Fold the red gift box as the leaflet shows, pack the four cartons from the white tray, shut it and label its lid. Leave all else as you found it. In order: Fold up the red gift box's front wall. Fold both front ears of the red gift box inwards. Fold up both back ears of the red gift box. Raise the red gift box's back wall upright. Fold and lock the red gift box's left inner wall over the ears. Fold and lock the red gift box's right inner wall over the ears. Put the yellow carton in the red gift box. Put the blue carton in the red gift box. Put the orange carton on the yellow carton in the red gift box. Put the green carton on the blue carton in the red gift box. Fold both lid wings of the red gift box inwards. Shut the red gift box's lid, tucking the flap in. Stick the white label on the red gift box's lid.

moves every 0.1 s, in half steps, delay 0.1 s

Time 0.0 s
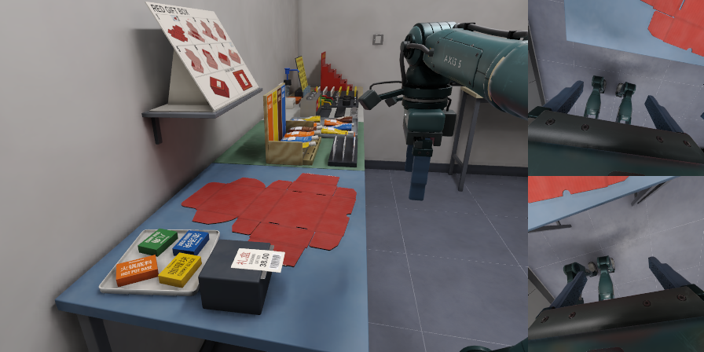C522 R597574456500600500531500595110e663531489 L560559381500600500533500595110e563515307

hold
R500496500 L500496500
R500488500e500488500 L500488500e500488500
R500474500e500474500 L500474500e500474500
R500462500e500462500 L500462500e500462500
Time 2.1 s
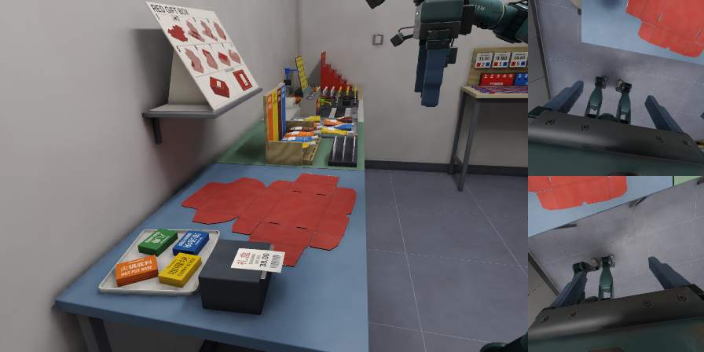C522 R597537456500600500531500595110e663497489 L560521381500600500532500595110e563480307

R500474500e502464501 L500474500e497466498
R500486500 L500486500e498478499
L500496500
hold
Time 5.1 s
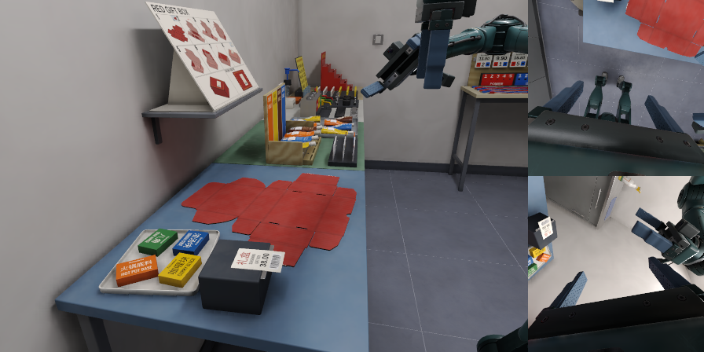C522 R553514415434506425541419458110e655505491 L560517381500600500532500595110e563473307

R435526577423568428500
R449534574425566432500
R467544570427564433500
R483552564430564435500
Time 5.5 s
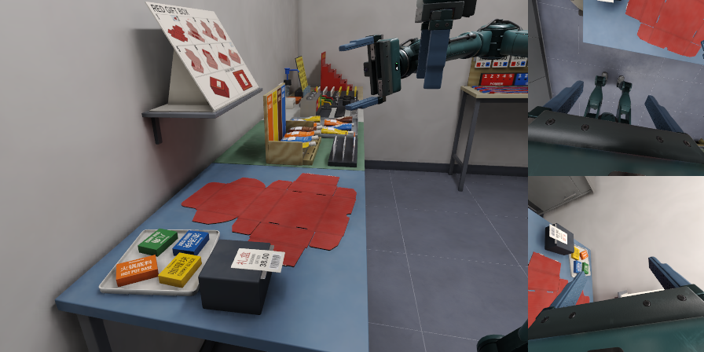C522 R538520430410516459479403507110e652507491 L560517381500600500532500595110e563473307

R502560554434564438500
R518566544437564440500
R534568535441562441500
R548566526449560441500e483508496
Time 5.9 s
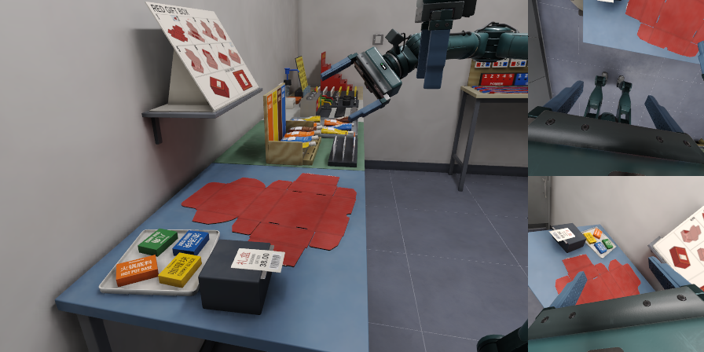C522 R538532441412545485457437565110e650509491 L560517381500600500532500595110e563473307

R556562517455558442500e483510496
R566558509461554444500e488506497
R573550504466552447500e488508497
R576540499472548449500e486510495
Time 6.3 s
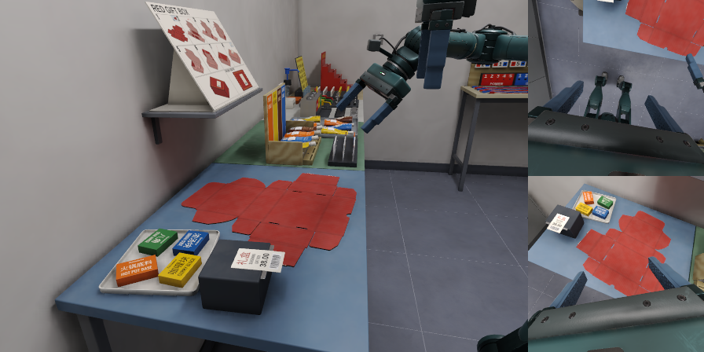C522 R549546445435576497474481595110e647510490 L560517381500600500532500595110e563474307

R575532496478544451500e488506497
R574524495483540454500e489506498
R569516494489534459500e489504498
R564510495492530463500e491502499
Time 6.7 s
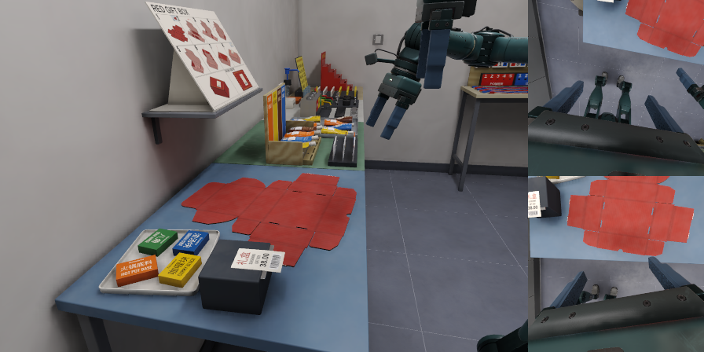C522 R565553445465594499504502600110e645512490 L560517381500600500532500595110e563473307

R558506496494526467500e492504497
R551502496498522472500e496508499
R543500498500516476500e492504497
R536498498499514480500e496500499
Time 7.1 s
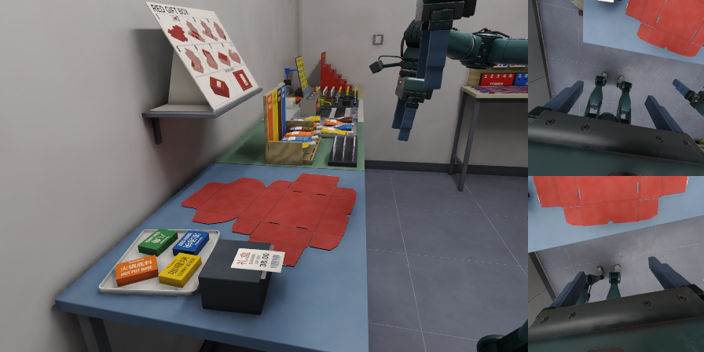C522 R578554444488599500524503597110e644513489 L560517381500600500532500595110e563473307

R527498499500510486500e500502500
R517498500500506490500e497502501
R507498500e498502499 Le500504500
hold
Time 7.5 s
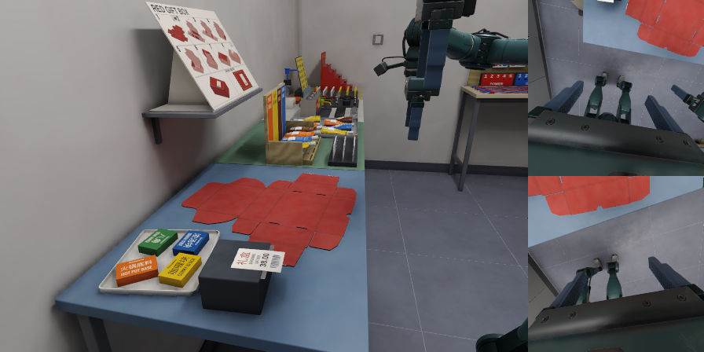C522 R584554443499600500532500595110e643513489 L560517381500600500532500595110e563473307

hold
hold
hold
B502499499
B509495494
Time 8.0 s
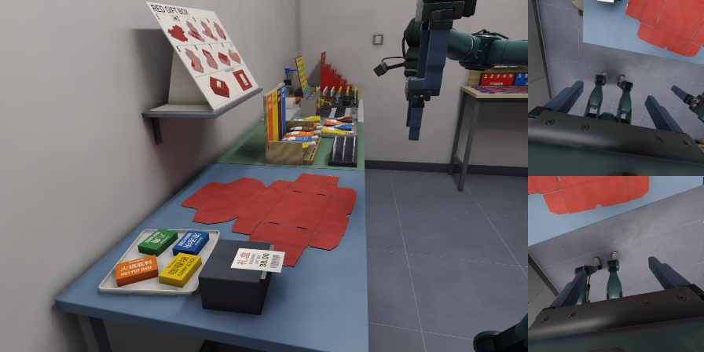C522 R584554444500600500532500595110e643514489 L560517381500600500532500595110e563474307

B520490486
B532483478
B542477472
B549472467
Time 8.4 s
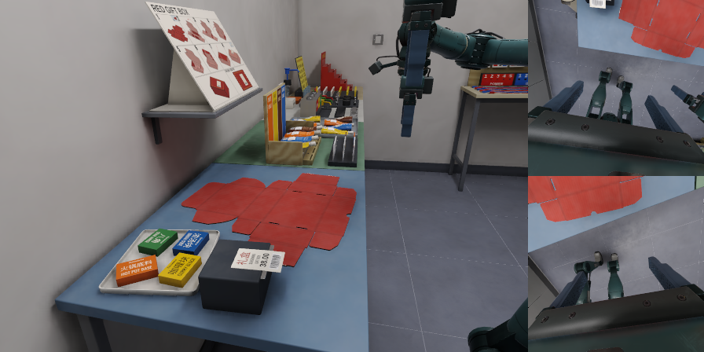C522 R582553452500600500535500594110e642514495 L555517390500600500536500593110e555474316

B554470463
B557468460
B557468460
B553470463
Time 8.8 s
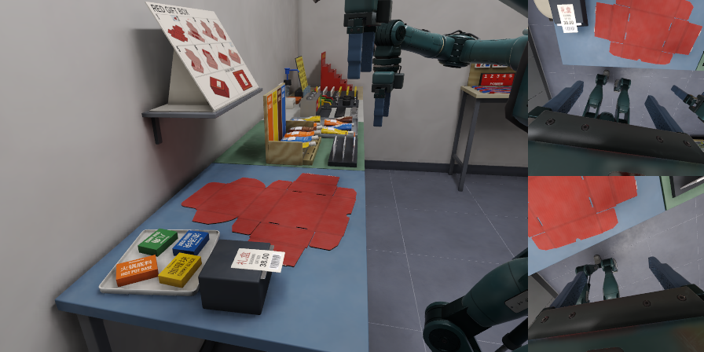C522 R575554479500600500545500589110e640514516 L543517420500600500545500589110e535474347

B547474467
B539478473
B530484479
B519490487
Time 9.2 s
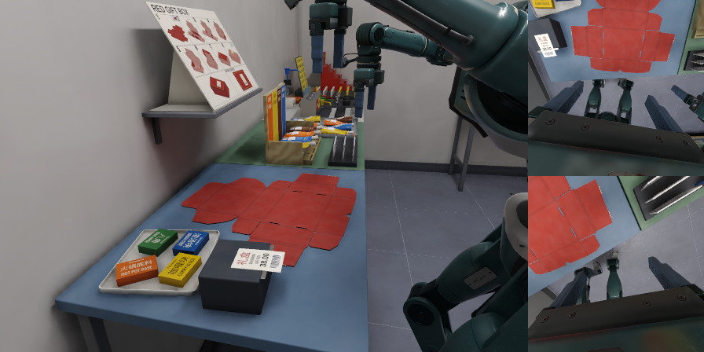C522 R572554505500600500553500585110e641514535 L534517450500600500554500584110e519474377

hold
hold
R500502493500496500460 L499506497501496498460 B500500500
R491524474502476501460 L486540503503478492460
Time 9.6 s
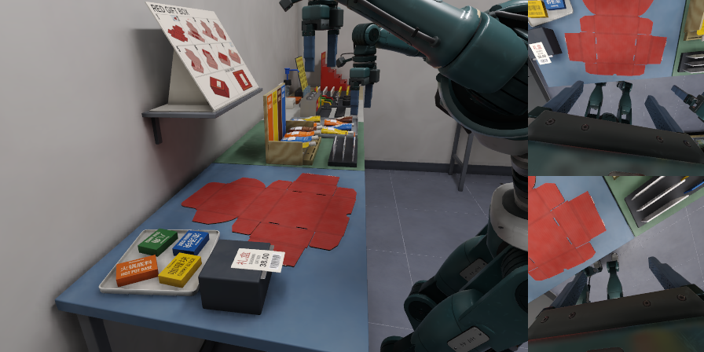C522 R572554511500600500555500583110e641514539 L532517457500600500556500583110e516474384

R481548453503454499460 L472580510503456485460
R478558437504442501460 L466600508505444482460
R477558431503442502460 L467600506508444481460e473550479
R479558435503442502460 L468600507507444483460e477548477
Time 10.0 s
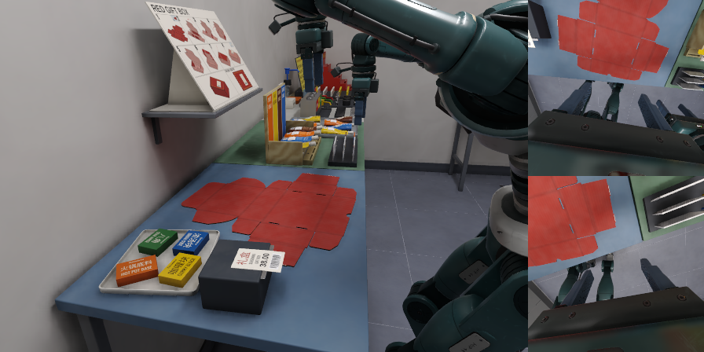C522 R569562502500600501531499595080e635517539 L528530458509600503532494595080e512482382

R478560437503442502465 L467600509505444482464e477552480
R478558437503440502500 L467600509505444482500e479556481
R479558435504442501500 L466598508505444482500e483552479
R479558435504442501500 L467600506508444481500
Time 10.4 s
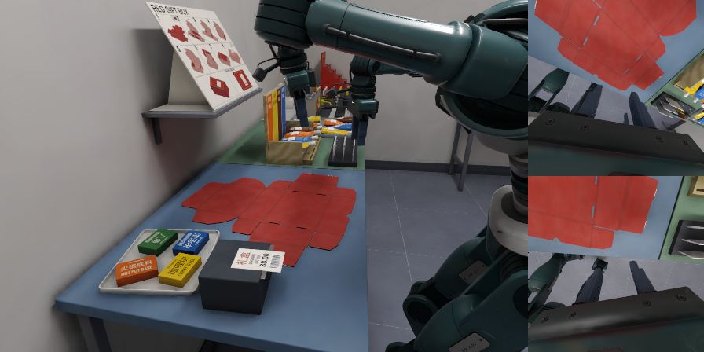C522 R565574489497600504488496599044e624523536 L521551460519597513490489599044e507492378

R478558437503442502500 L466598508507444483500
R478558437503442502500 L467600509505444482500
R478558437503442502500 L467600509505444482500e493552488
R479558435503442502500 L468600507507444483500
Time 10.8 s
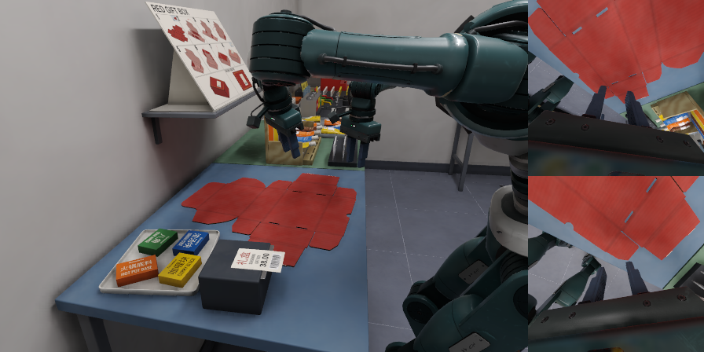C522 R560586476495600505448493585036e612530530 L514572462524594526450489586035e504505375

R478558437503442502500 L468598507507444483500
R478558437504442501500 L468598507507444483500
R480554440504446501500e452518460 L468590507506448485500
R486540454502458501500 L477568506506460487500
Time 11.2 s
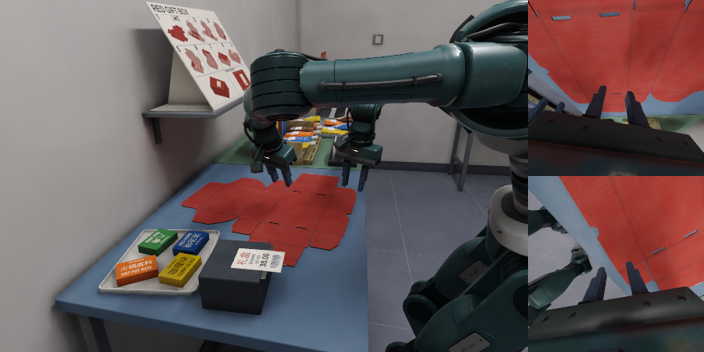C522 R556599462492600505418490556036e601536522 L507593464523589539419495558035e504517373

R490524472502474501500 L485544504503474492500e503522502
R495512487500488500500 L493520503502488497500e501506506
L499506502
L500502500500500500500
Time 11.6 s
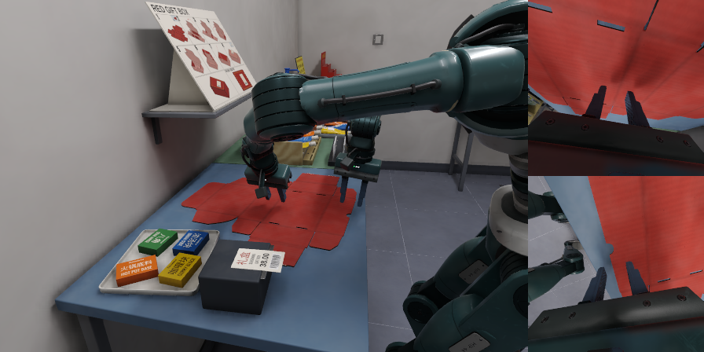C522 R553605455490599505407489536036e596537517 L504604465520586546408500540035e504522373

hold
hold
hold
R497516501 L512522511
R492530502500502500500 L521542519
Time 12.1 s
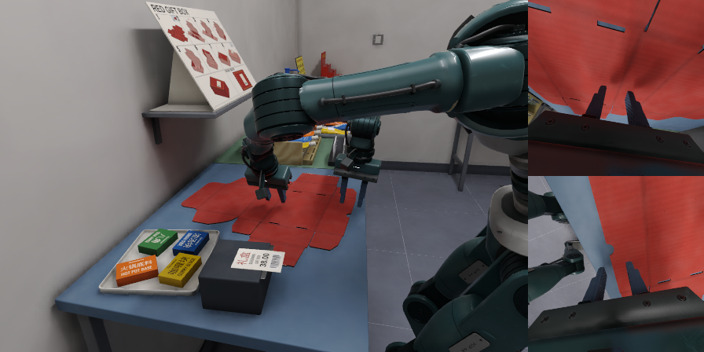C522 R553605455491599504407490537036e596538517 L504604465520586546408500539035e504522373

R493534500 L520546514
R494528501 L509534504
R491518503 L511534495
R480516508 L513536495
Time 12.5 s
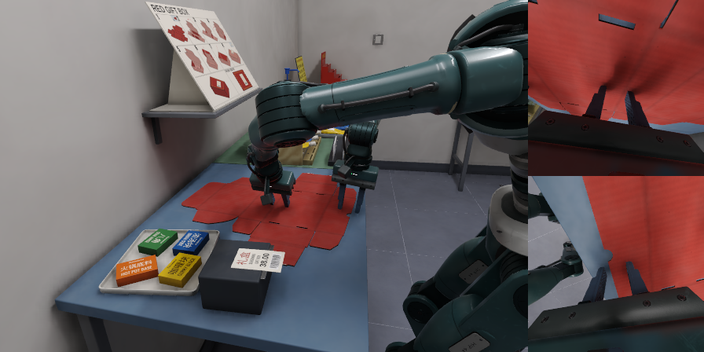C522 R552610455490599505408489537036e596540516 L506609468519586547408499539035e505526377

R472516512 L515538493
R465512515 L516538494
R465508515
R475504512
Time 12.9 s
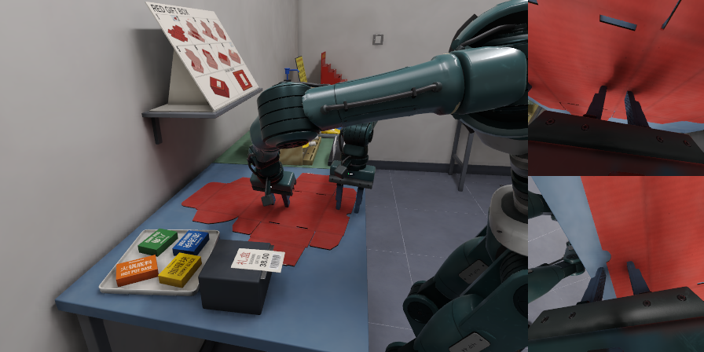C522 R550610456494600503407493537038e595540515 L507609467519586548408498539033e505526376

R478500511501502503500
R478494511498502496500
R477486513495502487500
R475480515491502477500
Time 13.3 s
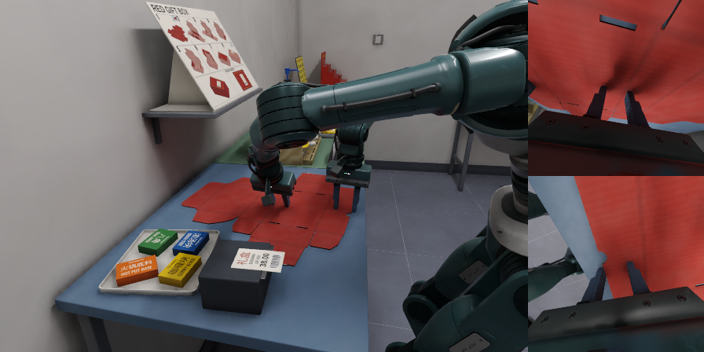C522 R550610456497600501407497537038e595540515 L507609467519586548408499539033e505526376

R472476512487502469500
R476474507488502472503
R494486501501502506500
R516504494516502540500
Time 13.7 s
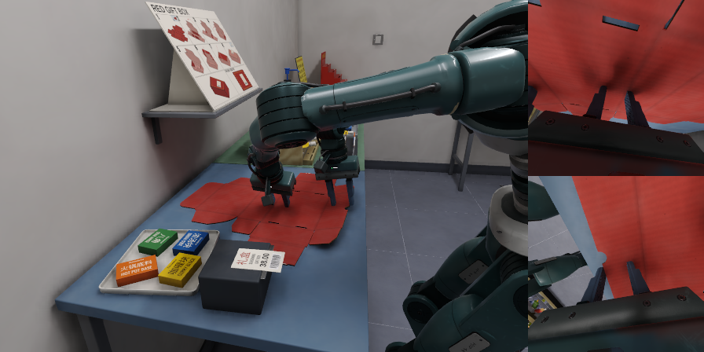C522 R548606457520598493409521536039e591539512 L507609467519586548408499539033e505526376

R530526489522500553500
R512532493519500550500e517508514
R488522504512500532500e505504503
R473504511506500516500
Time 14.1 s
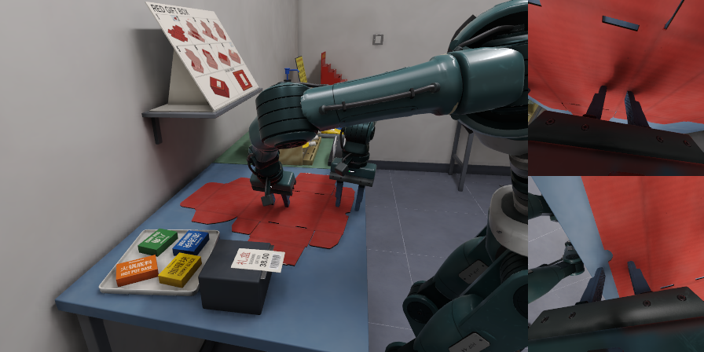C522 R551609456489599506408487537041e595539516 L507609467519586548408499539033e505526376

R469490513506500516500
R475474512509500523493
R481458506509500526500
R472452512509502526500
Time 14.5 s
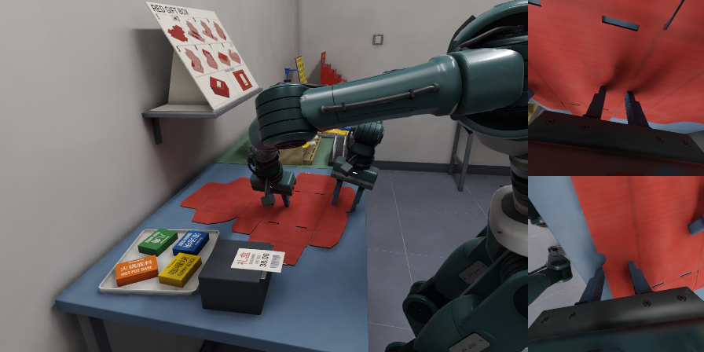C522 R549607457476597510410474536039e596538516 L507609467519586548408499539033e505526376

R463450516511502530500
R465454515513500531496 L516536494
R459460518513500531500 L513532495
R449474521510500524496 L509526497
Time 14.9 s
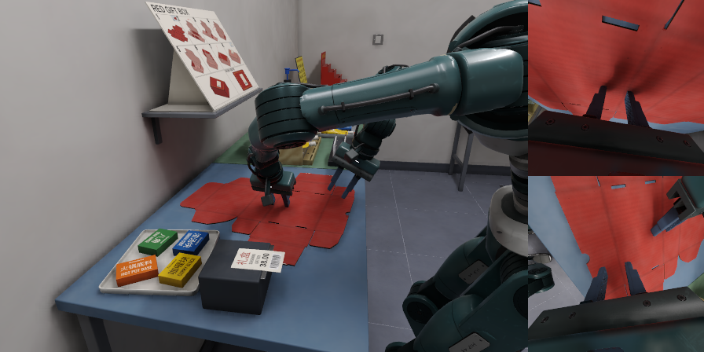C522 R543597459457589517418454533032e595534518 L507609467519586548408499539033e505526376

R444496525507500515500e492488497
R444516525
R447530524
R455534520
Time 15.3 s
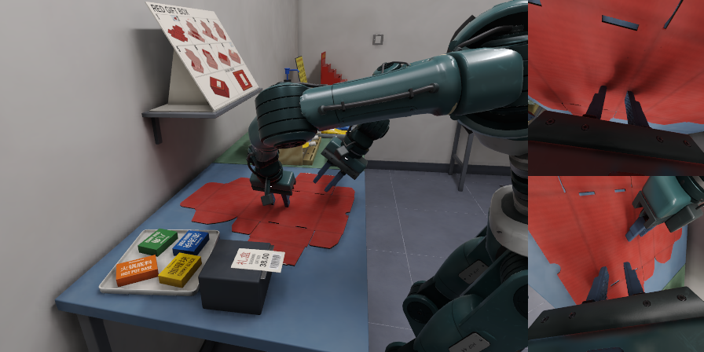C522 R532595463447582522424443531028e594532517 L507609468519586547408499539034e505526376

R472524512
R489510505
hold
hold
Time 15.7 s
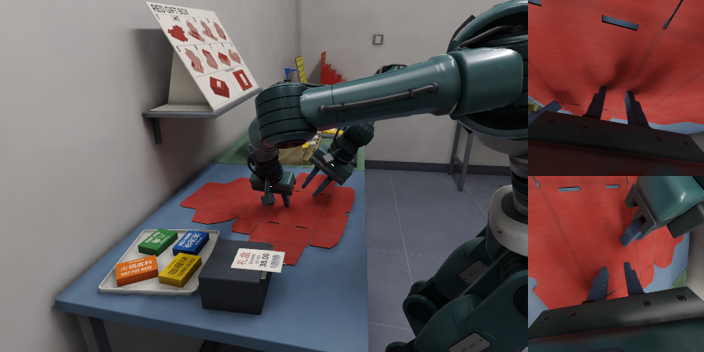C522 R526599466447582522424443531028e593534516 L507609468519586547408499539034e505526376

hold
hold
R498502503
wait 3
R533498491495500487512
R567496480489498473500
R582502476487498467500
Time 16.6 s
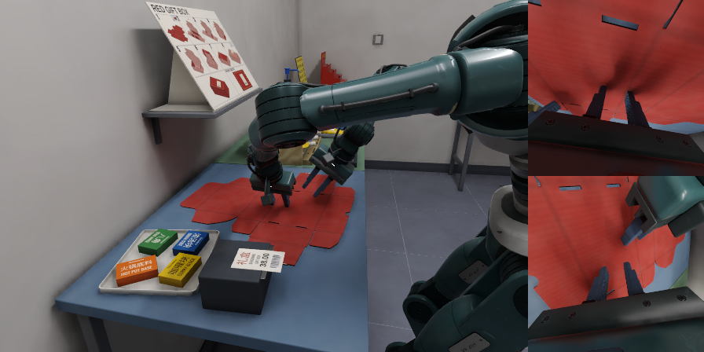C522 R528599465450584521422446531031e593534516 L507609468519586547408499539034e505526376

R582512476485498465500e510496510
R581524473486498464500
R572530472487498467500
R546540483490498479500
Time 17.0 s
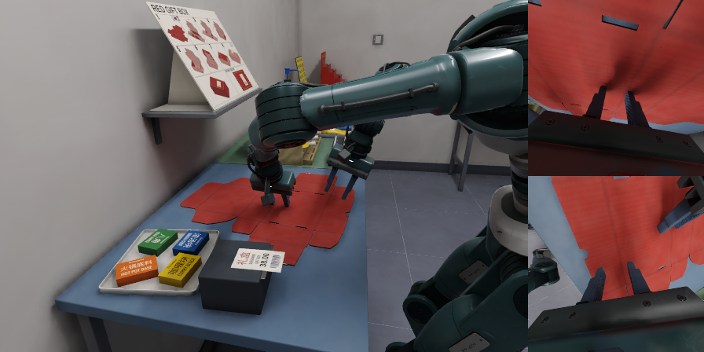C522 R546601460471595511411469534040e596533519 L507609468519586547408499539034e505526376

R515542496
R499538502
R496526502
R495514504
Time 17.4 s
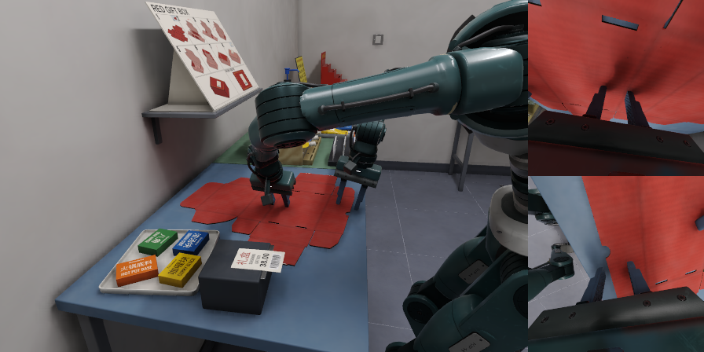C522 R551609458480598507409479535040e597538518 L507609468519586547408499539034e505526376

R492512504
R485512507
R479512510502500501500
R472510512502500504500
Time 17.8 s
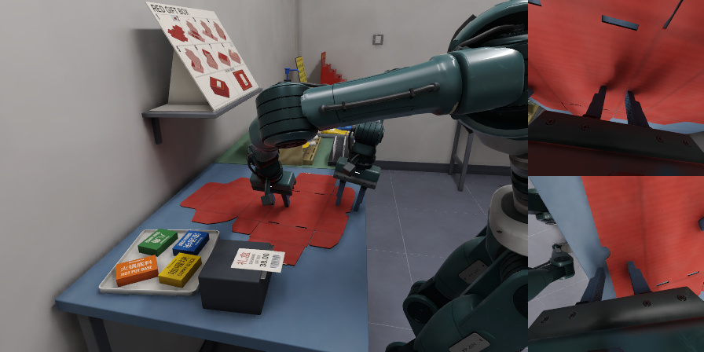C522 R551609458482598507408481535041e597538518 L507609468519586547408499539034e505526376

R468504515503502509500
R473496511504502515500
R476484510506502519494
R474472509508500520500
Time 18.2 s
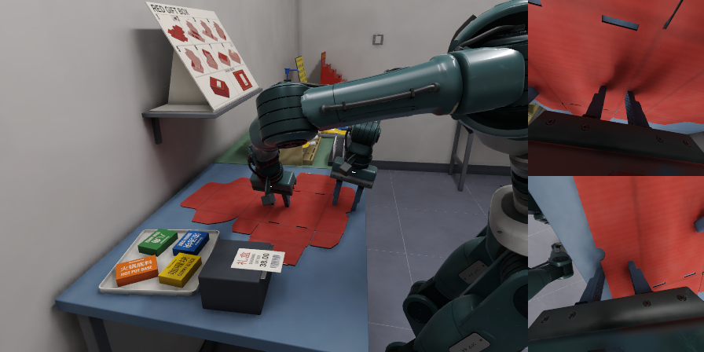C522 R549609459481598508408479534042e597537518 L507609467519586547408499539034e505526376

R476466507507500522500
R476464507507502522500 L511526495
R474464509507502522500e497480505
R476474507505500518500
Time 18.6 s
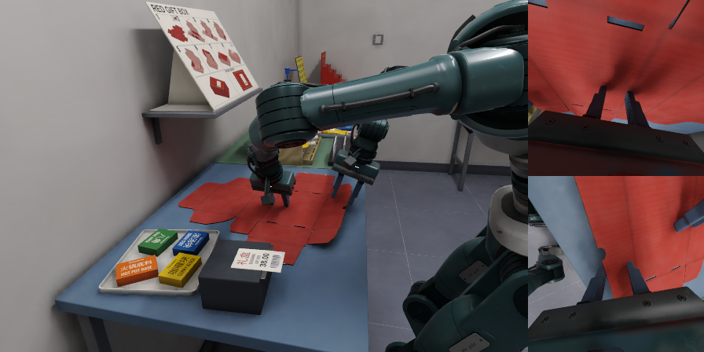C522 R548604459470595512411468533038e597535519 L506609468519586547408499539034e505526376

R479488505502500511500
hold
hold
R467482513505500518500
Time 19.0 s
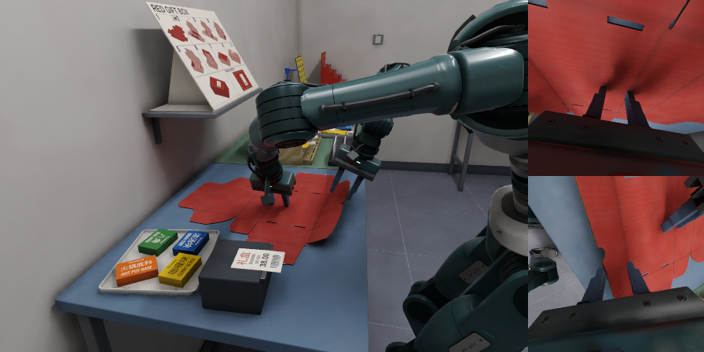C522 R547600460466593514413463532038e596533519 L506609468519586548408499539034e505526376

R448466523510498528494
R438466528510498531500
R447478522507500524496
R447494522506500516500
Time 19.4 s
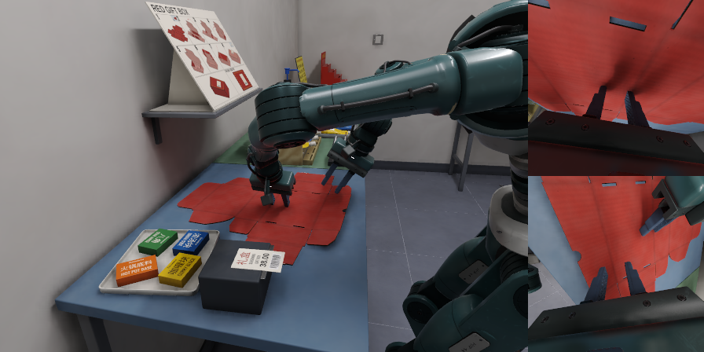C522 R539595463453586518419450529032e596531520 L506609468519586548408499539034e505526376

R444512522
R445528520501500503500 L511524495
R452534518 L511522495
R472524510
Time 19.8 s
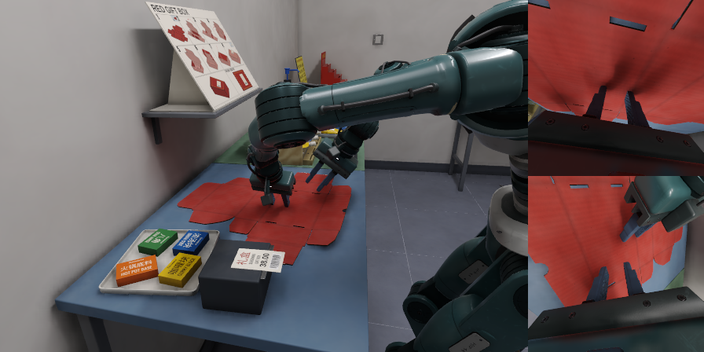C522 R527597467446582520423443528028e595532518 L506609468519586548408499539034e505526376

hold
hold
hold
R534494489501500503512e505496506
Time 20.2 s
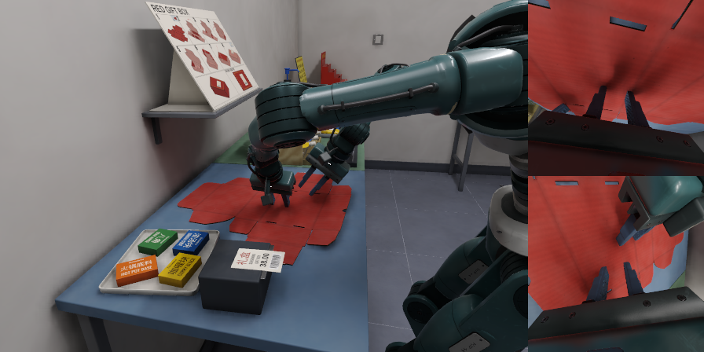C522 R524600468446582520423443528028e594534517 L506609468519586547408499539034e505526376

R570488475502500504500
R587490468502500504500
R586498467501500503500
R585512468501500503500
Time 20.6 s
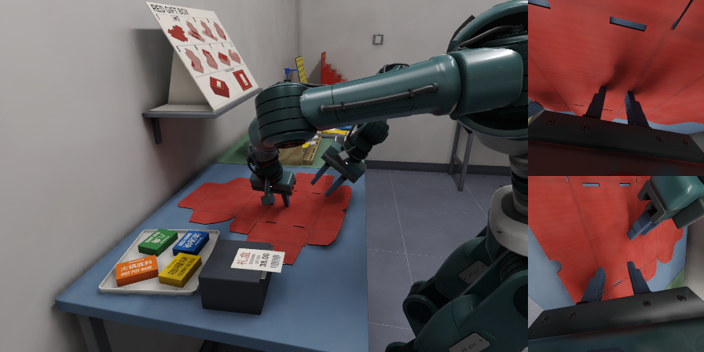C522 R536598464444580521424440527040e597534519 L507609468519586547408499539034e505526376

R578524471501500506500e509532494
R548534482503500507500
R516536494503500507500
R499534502502500504500
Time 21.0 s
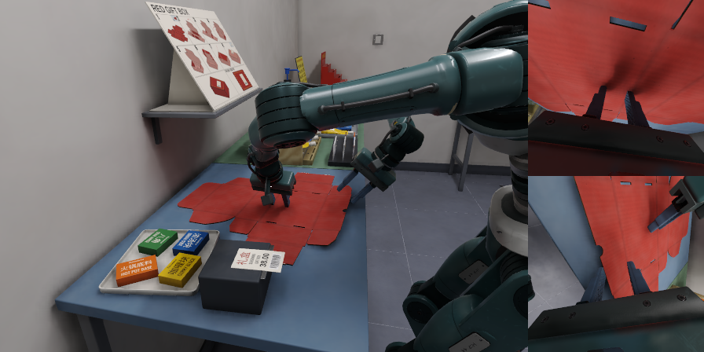C522 R551602459441578521427437526040e599540518 L507609468519586547408499539034e505526376

R495524504
R488512504502500504500
R480506508503500507500
R469504513503500509500
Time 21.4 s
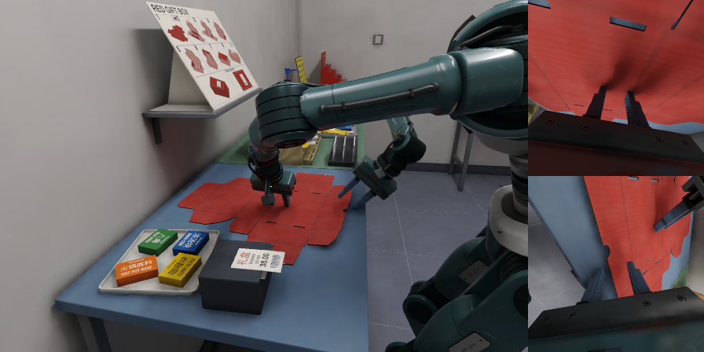C522 R551606459439576523429435525040e599543517 L507609468519586547408499539034e505526376

R463502516503500509496
R469496513502500504500
R473486511498502499500
R478472507494500491500
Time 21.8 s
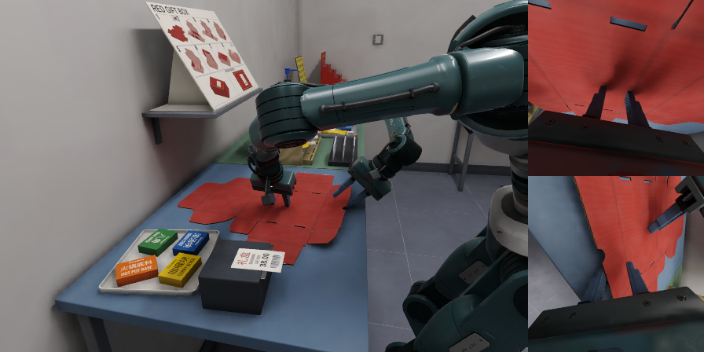C522 R546606461436573524431432524036e599543517 L507609468519586547408499539034e505526376

R480464508495500487500 L508522496497500501500
R484474506497500491500
R491488503
hold
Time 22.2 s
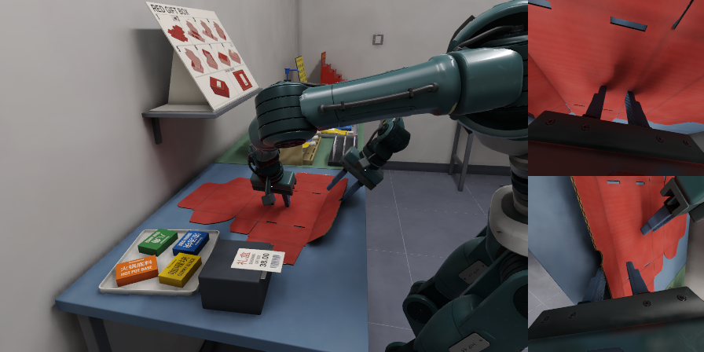C522 R543600462442579522426438527036e598538519 L507609468519586547408499539034e505526376

hold
hold
R485486507499498494500
R469474513497498491495e493466507
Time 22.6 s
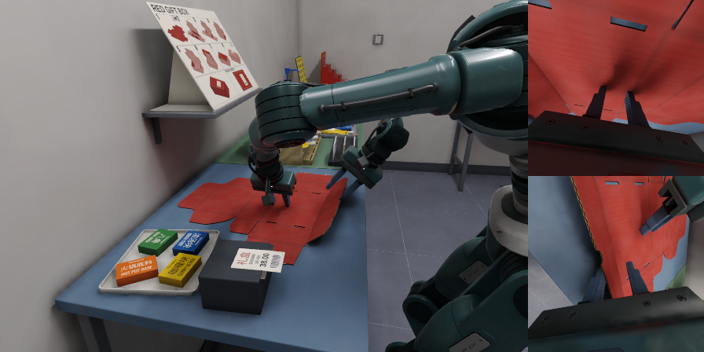C522 R543600462442579521426438527036e598537519 L507609468519586547408499539034e505526376

R456472518496500492500e491462506
R450482519498500496495
R445494523
R444506522
